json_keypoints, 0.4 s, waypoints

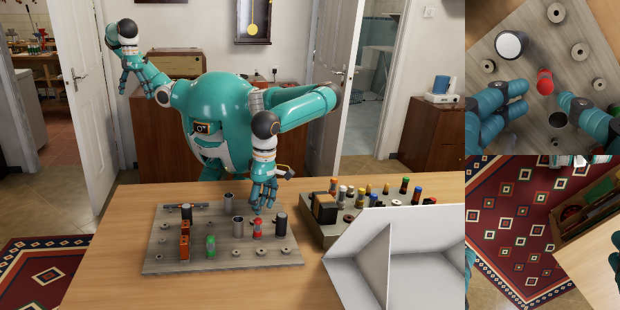R 301 -219 314, 0 0 -100, 0 100 0, 126, tips 0 -75 146, 12 74 147, -12 74 147. L 532 418 120, -1 0 -100, 99 -11 -1, 27, tips 0 23 145, 12 -21 147, -12 -21 146. Base. Camera 1225 681 610, -81 -41 -41, -46 89 0
{"right": {"points": [301.0, -218.6, 434.4, 301.2, -291.7, 314.5, 301.2, -145.6, 314.4], "thumb": [0.0, -74.9, 145.6], "index": [11.5, 73.6, 146.7], "middle": [-11.5, 73.6, 146.7]}, "left": {"points": [532.7, 417.6, 240.2, 555.0, 415.3, 120.0, 508.7, 420.6, 120.3], "thumb": [0.0, 22.7, 145.2], "index": [11.5, -21.0, 146.7], "middle": [-11.5, -21.2, 146.2]}, "base": [0.0, 0.0, 0.000]}

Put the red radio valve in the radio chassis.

{"right": {"points": [300.9, -218.5, 434.4, 301.0, -291.5, 314.4, 301.0, -145.4, 314.4]}, "left": {"points": [537.4, 409.6, 226.7, 560.3, 407.7, 106.7, 513.8, 412.1, 106.8], "thumb": [0.0, 22.7, 145.1], "index": [11.5, -21.3, 146.8], "middle": [-11.5, -21.5, 146.3]}, "base": [0.1, -0.1, 0.000]}
